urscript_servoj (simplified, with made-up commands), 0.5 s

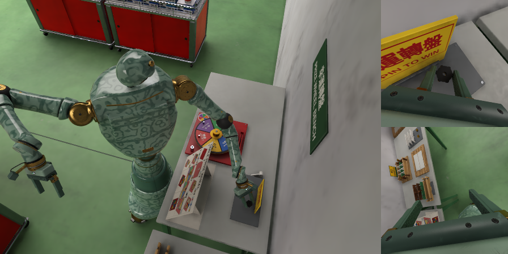R joints 49 122 -38 137 118 -63 -92, 322 -421 504, 54 2 -84, -57 -73 -38, 110. L joints 23 43 -43 61 32 -30 -132, 521 458 53, 64 13 -76, 19 -98 0, 38. Torso joints 498. Base. Camera 881 -64 1501, -54 22 -81, 35 94 2
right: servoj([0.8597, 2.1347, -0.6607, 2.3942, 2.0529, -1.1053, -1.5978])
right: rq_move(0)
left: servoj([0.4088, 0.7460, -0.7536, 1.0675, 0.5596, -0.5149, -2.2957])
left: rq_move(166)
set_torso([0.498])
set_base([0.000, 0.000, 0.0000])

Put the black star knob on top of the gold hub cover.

right: servoj([0.8600, 2.1352, -0.6612, 2.3951, 2.0519, -1.1050, -1.5972])
left: servoj([-0.2036, 1.1152, -0.4433, 1.6093, 0.4128, -0.4368, -2.0747])
left: rq_move(202)
